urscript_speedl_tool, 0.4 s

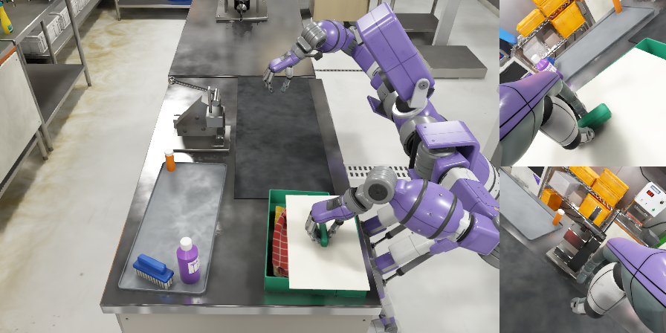R 103 760 1371, -10 99 -2, -98 -10 -17, 24, tips 15 27 124, 21 67 125, 4 67 125, -13 67 121. L 193 829 745, 0 100 1, 99 0 -16, 12, tips 15 -32 124, 20 -60 125, 4 -59 125, -13 -57 121. Base. Camera 958, 0 63 77, 100 0 0

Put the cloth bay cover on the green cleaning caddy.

speedl(in_tool([0.000, 0.000, 0.000, 0.00, 0.00, 0.00]), a=5) # right
rq_move(189) # right
set_thumb([0.000, 0.000, 0.000]) # right
set_index([0.000, 0.000, 0.000]) # right
set_middle([0.000, 0.000, 0.000]) # right
set_ring([0.000, 0.000, 0.000]) # right
speedl(in_tool([0.108, -0.115, 0.042, 0.06, 0.10, 0.06]), a=5) # left
rq_move(255) # left
set_thumb([0.000, 0.000, 0.000]) # left
set_index([0.000, 0.000, 0.000]) # left
set_middle([0.000, 0.000, 0.000]) # left
set_ring([0.000, 0.000, 0.000]) # left
set_base([0.000, 0.000, 0.000])
